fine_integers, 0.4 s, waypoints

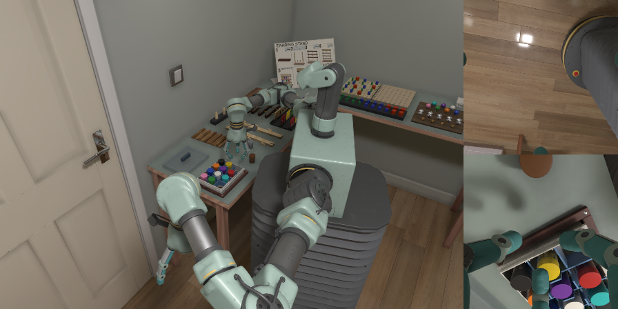R 362 -309 76, 0 0 -100, -16 99 0, 41, tips 0 -29 147, 25 14 147, -25 14 147. L 306 402 266, 0 0 -100, 35 -94 0, 142, tips 0 82 147, 71 -41 147, -71 -41 147. Base. Camera 70 852 966, 21 -77 -60, -97 -25 -2
36225,-30946,7567,-2572,31297,-73,4126,0,-2889,14659,2482,1428,14661,-2469,1397,14684,30617,40208,26585,30889,5501,-38,14210,0,8199,14658,7109,-4105,14653,-7107,-4107,14653,0,0,0

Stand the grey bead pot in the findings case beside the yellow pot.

33778,-46835,6920,510,31442,20,4090,0,-2827,14654,2473,1406,14650,-2480,1405,14679,30626,40188,26586,30885,5501,-52,14210,0,8202,14656,7110,-4105,14653,-7108,-4107,14653,-8,6,0
